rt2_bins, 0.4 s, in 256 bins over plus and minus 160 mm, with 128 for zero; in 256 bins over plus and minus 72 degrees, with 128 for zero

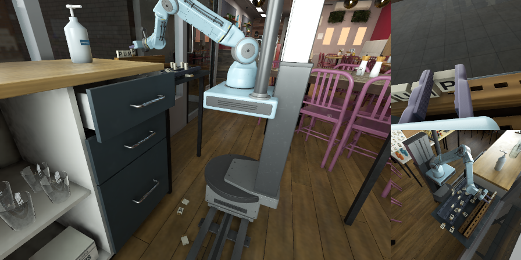R 793 -60 960, 98 0 -22, 0 -100 1, 31. Base. Camera -127 988 982, 37 -83 -42, -91 -42 3

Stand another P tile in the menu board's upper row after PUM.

0 128 128 123 128 128 128 181 128 128 128
